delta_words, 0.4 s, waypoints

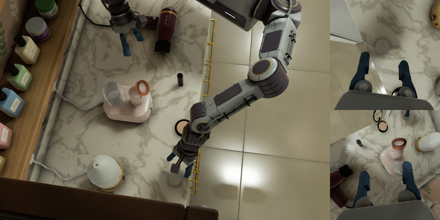R -174 921 612, 20 87 -45, -40 -34 -85, 72. L -42 1120 266, -30 90 -30, -71 0 70, 64. Base. Camera 1194, -7 92 38, 100 8 0

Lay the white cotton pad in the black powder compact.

R right 0 tipaway 0 L left 20 down 59 near 31 ccw 3 B500500500
